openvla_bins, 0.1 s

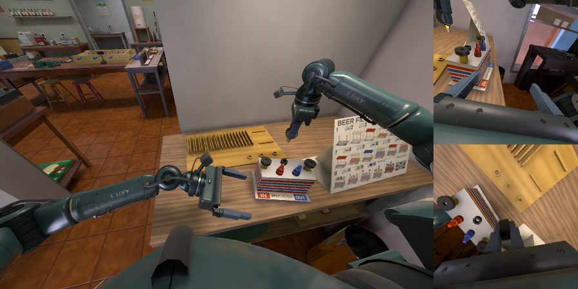R 276 -42 534, 0 74 67, 32 -64 70, 17. L 77 140 408, 96 26 15, -7 67 -74, 110. Base. Camera 510, 0 -74 -67

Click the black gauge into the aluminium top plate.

122 134 115 128 119 120 23 128 128 128 128 128 128 255 128 128 128
